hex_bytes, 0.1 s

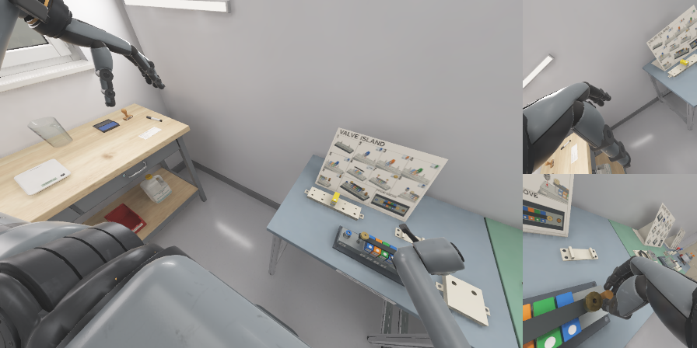R 527 635 172, -1 100 0, 99 1 13, 16, tips 16 31 123, 25 64 124, 6 63 125, -13 41 63. L -295 168 420, 0 100 0, -51 0 -86, 96, tips 17 13 122, 29 -106 123, 6 -107 125, -18 -107 121. Base. Camera 720, 0 74 68, 100 0 0

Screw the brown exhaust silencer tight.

8008008007FA80853BCED7FE7F180080180D800800800800800800800800800800800800800000800800800800800800800800800800800800800800800
